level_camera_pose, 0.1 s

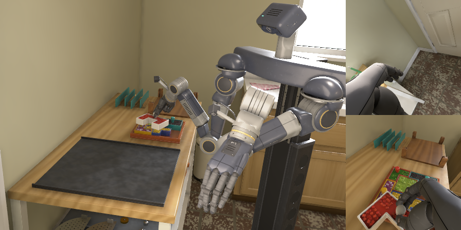R -44 573 1588, -49 87 2, 16 7 99, 14, tips 13 31 124, 25 59 126, 6 61 125, -9 41 57, -19 36 59. L 136 441 690, 0 100 0, 63 0 78, 96, tips 15 12 123, 21 -106 124, 4 -106 125, -13 -107 122, -28 -104 102. Base. Camera 721, 2 34 94, 100 -7 0
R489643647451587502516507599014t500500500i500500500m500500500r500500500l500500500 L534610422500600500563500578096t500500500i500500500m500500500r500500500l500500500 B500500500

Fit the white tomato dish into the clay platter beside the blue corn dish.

R492643649452587509531507595000t504519493i497488496m499491496l501500500
